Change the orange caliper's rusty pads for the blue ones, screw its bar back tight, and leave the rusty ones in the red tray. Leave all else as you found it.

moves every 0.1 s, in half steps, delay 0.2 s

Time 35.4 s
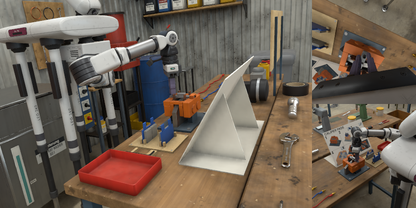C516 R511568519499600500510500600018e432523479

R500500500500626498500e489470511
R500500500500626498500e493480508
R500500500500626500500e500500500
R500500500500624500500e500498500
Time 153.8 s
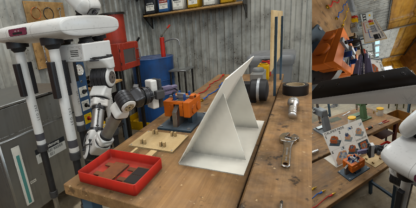C516 R515557508584500554500400501005e416622515

R502500502
R504502504
R506504506
R504506504
R502508502
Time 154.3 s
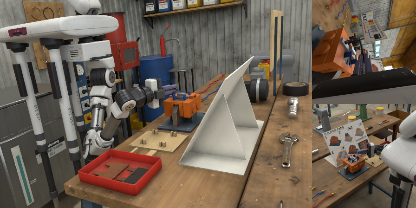C516 R516558509584500554500400501005e417622515

R500508500
R500510500
R500510500
R500500500500500500500
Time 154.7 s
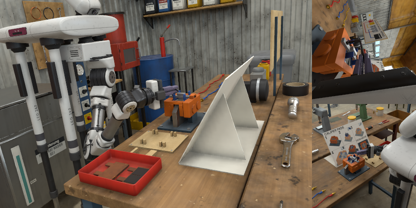C516 R516559509584500554500400500005e417623517

hold
R500498502496500502500
R500500500
R500500500
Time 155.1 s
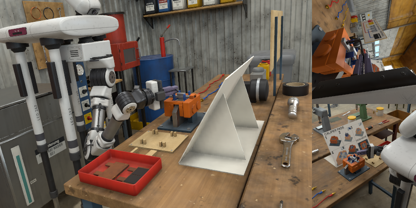C516 R516559509584499554499400499005e417623517

hold
hold
R500494500
R500490500
R500490500
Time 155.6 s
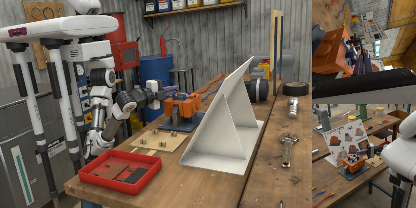C516 R516559509584500554500400500005e417623516

hold
hold
hold
R500502500
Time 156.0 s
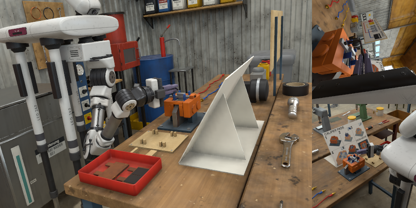C516 R516557509584500554500400500005e417622515

R500506500
R500508500
R500510500
R500510500
R500510500
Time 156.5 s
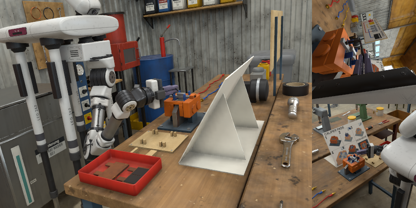C516 R516559509584500554500400500005e417623516

R500510500
hold
R500500500500500500500
hold
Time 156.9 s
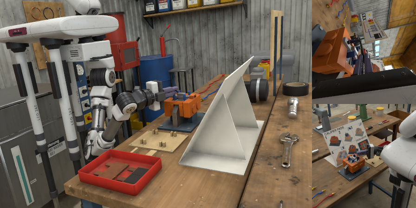C516 R516560509584499554499400499005e417624518

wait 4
R500502500495498518507
R500502500492498533500
R498504500491498541500
R496504500491500543500
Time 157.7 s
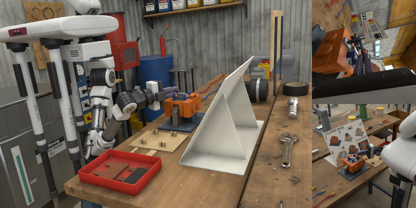C516 R516560509584507554507400502005e415619511

R498504500491500545500
R498504500491500545500
R498504498491500543500
R498504498489500543500
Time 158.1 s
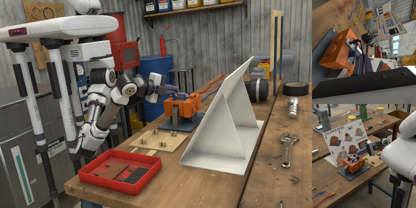C516 R516561509577536553537408508005e412604496

R498504498489500543500
R498504498489500545500
R498504498489500545500
R498504498489500545507
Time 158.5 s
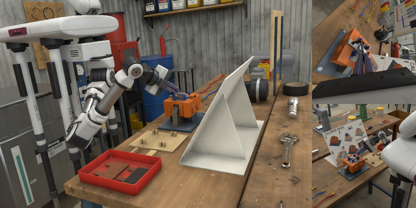C516 R515562509562561550564424513005e414586485

R496504498491500543500
R496504498491500543500
R496502500491498543500e524396478
R498502500489498543500e521374482
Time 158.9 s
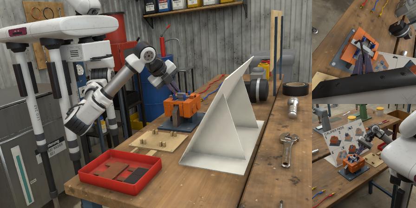C516 R515562508539580546584449518005e421568478

R498502500489500543500e521364490
R498502500491500543500e530374500
R498500502491500539500e533382508
R496502500494500534500e533412512
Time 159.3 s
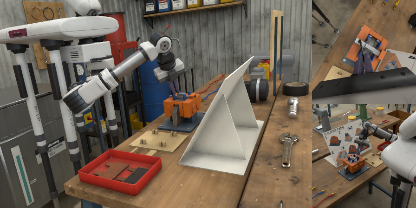C516 R514563508511591539596480521005e426542476

R498498500495500520500
R500500500497500508500
R500500500
hold
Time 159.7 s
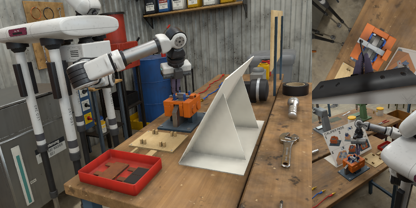C516 R513563508492593535598500521005e431530477

hold
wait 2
R498502500
hold
hold
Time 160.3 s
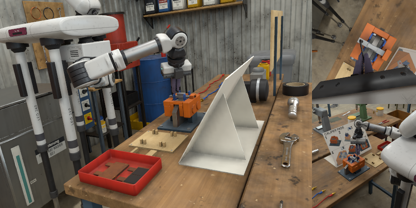C516 R513563508492593535598500521005e431530477

hold
R500502500500498500490
R498502500500502500500
R492502499500516500500
R486500499500532500500
R480500501500546500500
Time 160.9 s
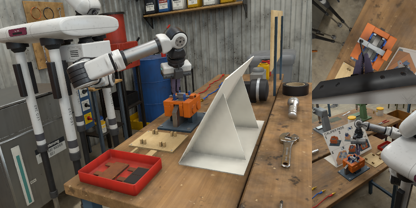C516 R513563508493593536598500519004e429530477

R478500502500554500500
R476500504500558502500e431482511
R473500506500558502500e433478515
R473502508502558502500e432476519
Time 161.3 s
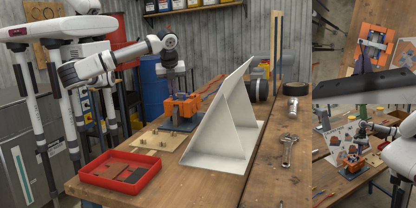C516 R509563508506593535599499486004e417528478

R475502510502558502500e432472523
R475500512502558502500e438470526
R477500514500558502500
R479500516502558502500
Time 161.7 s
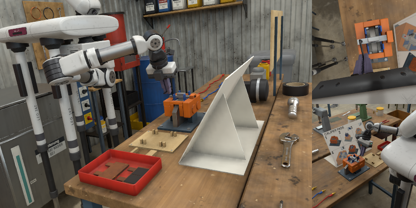C516 R505563509519593530585499448004e403523483

R481502519502558502500
R482502521502560500500e460480525
R482502523502560500500e466490520
R484502525502560502500e479496512
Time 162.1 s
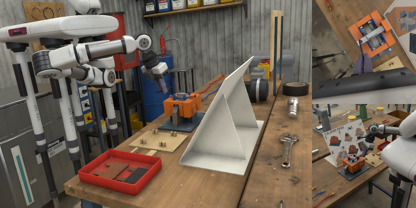C516 R501563512529593520559499419004e394516488

R488502525504560502500e490500505
R490502527502562500500e498494504
R494502528502562500500e508484503
R496502530502562500500e520484497
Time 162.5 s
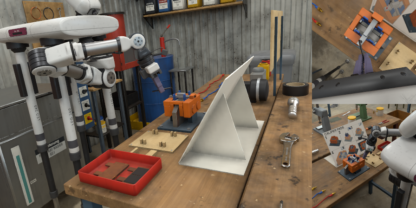C516 R499563516535593507522499402005e392516490

R500502532504562500500e535490489
R502502532504562500500e547490483
R506502533502562500500e562488480
R510502533502562498500e574488481
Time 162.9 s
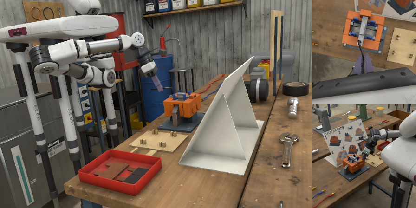C516 R499563521535593492481499402006e398513488

R512502531502560498500e580488482
R514502529504552498500e577492484
R514502525504542498500e567496489
R511502519502526498500e545498493
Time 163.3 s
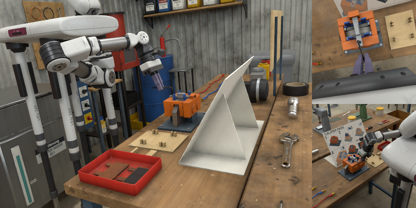C516 R500563525529593478444498417007e412511485

hold
hold
hold
R503502508504492498500
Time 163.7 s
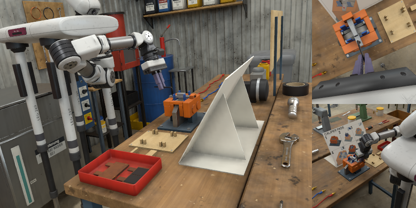C516 R501563526525593474433497425007e417511484

R502502504504480498500
R498502500502472498500
R496502496502472498500
R495502492502474500500
